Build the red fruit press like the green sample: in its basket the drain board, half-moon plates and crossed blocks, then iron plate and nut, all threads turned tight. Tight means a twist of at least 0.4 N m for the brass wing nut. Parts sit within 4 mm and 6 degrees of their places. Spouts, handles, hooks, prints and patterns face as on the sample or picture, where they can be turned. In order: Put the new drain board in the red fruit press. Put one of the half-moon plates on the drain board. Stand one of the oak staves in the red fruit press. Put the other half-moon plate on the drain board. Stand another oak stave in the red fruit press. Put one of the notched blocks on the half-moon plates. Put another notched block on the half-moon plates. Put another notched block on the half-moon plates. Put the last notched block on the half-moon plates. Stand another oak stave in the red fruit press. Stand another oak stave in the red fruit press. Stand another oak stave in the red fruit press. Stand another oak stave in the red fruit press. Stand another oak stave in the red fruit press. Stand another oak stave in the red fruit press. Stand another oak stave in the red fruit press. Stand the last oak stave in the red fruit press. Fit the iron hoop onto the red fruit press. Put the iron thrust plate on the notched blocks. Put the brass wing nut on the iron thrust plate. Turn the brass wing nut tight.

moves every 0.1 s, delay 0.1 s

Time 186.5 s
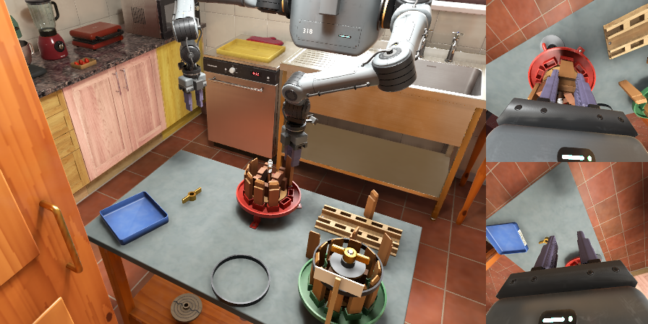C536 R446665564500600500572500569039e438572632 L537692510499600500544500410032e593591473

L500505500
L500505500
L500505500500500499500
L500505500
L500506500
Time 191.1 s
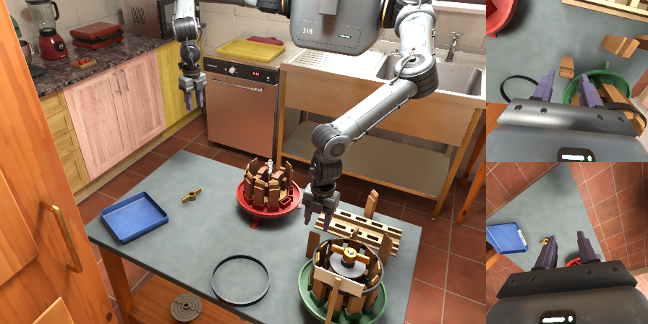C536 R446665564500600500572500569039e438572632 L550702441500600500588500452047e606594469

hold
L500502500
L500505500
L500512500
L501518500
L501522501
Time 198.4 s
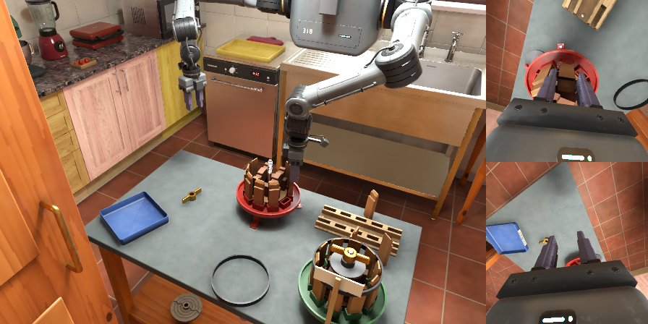C536 R446665564500600500572500569039e438572632 L539698497501600499482500402039e594588472

L508468492500498500500
L518470484500496500500
L532486472501493500500e538485487
L542502463501491500508e547493488
L547508458500490500500e551498491
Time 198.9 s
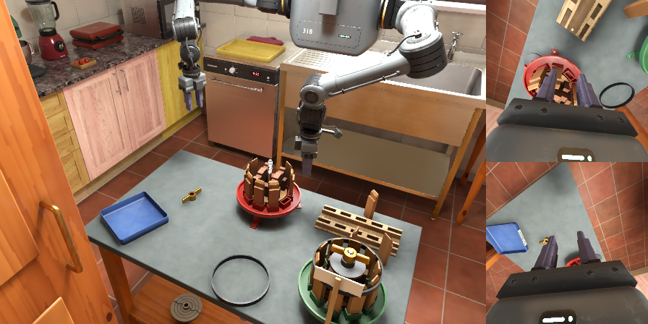C536 R446665564500600500572500569039e438572632 L549687487500600500490500401039e606579467

L547509457500489500500e552498494
L548509457500489500500e548500498
L548509458500489500500e547500501
L547509457500489500500e541498503
L548510458500489500500e538500505
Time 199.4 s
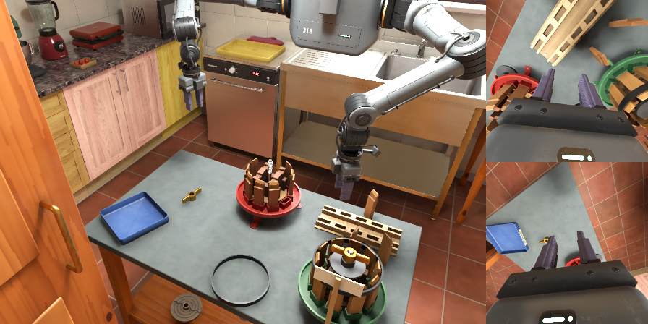C536 R446665564500600500572500569039e438572632 L575691464500600500510500401047e633579464

L547508457500489500500e534502506
L546508458500490500500e532507508
L545508460500490500500e529508509
L539511466500491500500
L525517477499494500500
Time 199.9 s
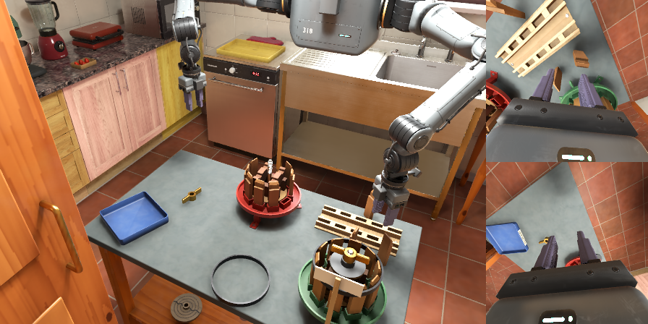C536 R446665564500600500572500569039e438572632 L601696441500600501530501405047e651581468

L512519488499497500500
L504511496
hold
L500499500
hold
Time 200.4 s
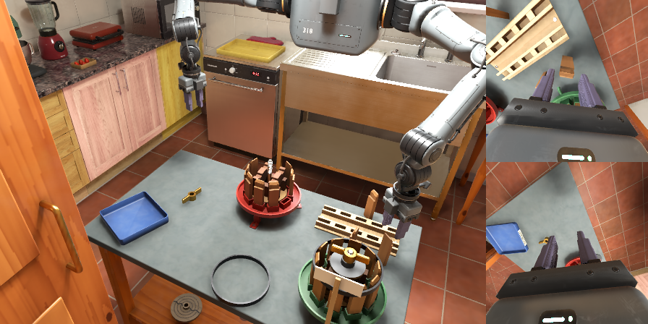C536 R446665564500600500572500569039e438572632 L606702436500600500534500406047e652584468

L500500500
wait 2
L500502500
L500506500
L500513500
L500519500
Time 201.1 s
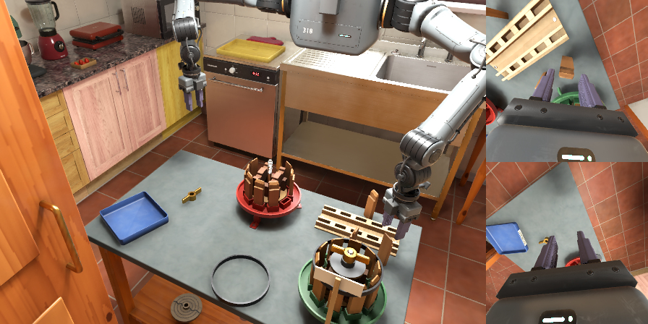C536 R446665564500600500572500569039e438572632 L606703436500600500534500406047e652585468

L500521500500501500500
L500520500
L500514500
L500508500
hold
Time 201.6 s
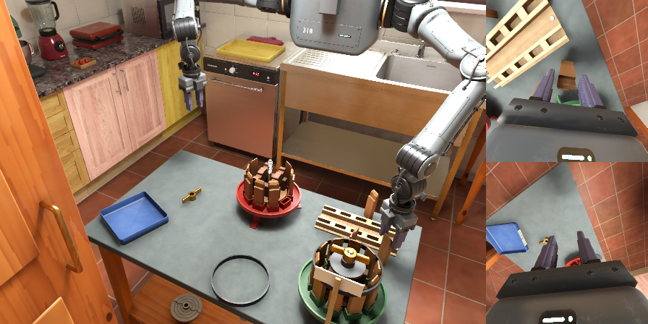C536 R446665564500600500572500569039e438572632 L606713436500600500533500406047e648591468

L500501500
L500500500500500500460
L500500500500500500460
L500500500500500500460
hold
L501500500500500500461
